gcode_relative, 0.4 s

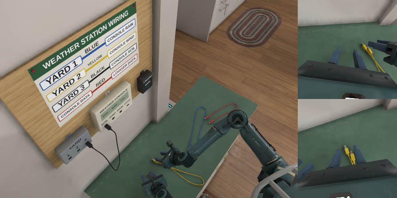R 577 -60 70, 70 5 -71, 0 -100 -7, 38. L 559 70 91, 74 -32 -59, -41 -91 -3, 38. Base. Camera 257 415 1304, 39 -48 -79, -78 -63 -1

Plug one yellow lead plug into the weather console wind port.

T1 G91 G1 X23.2 Y12.1 Z-25.4 A-3.3 B-9.2 C10.3 S37.6
T2 G91 G1 X-0.6 Y7.0 Z-4.8 A-1.7 B-0.8 C-0.5 S37.7
